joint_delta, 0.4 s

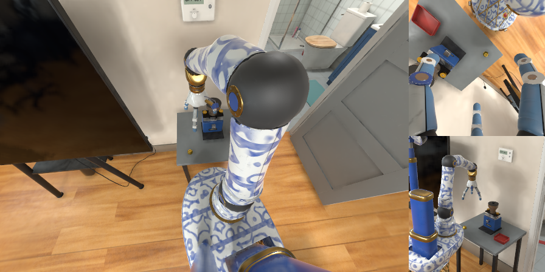R joints -4 4 -4 112 0 64 -90, 428 3 1000, 0 0 -100, 0 100 0, 142, tips 0 -82 147, 71 41 147, -71 41 147. Torso joints 464. Base. Camera 8 126 1477, 52 -19 -83, -34 -94 0

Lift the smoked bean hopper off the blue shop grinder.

R500501500499500500501500 B507501485
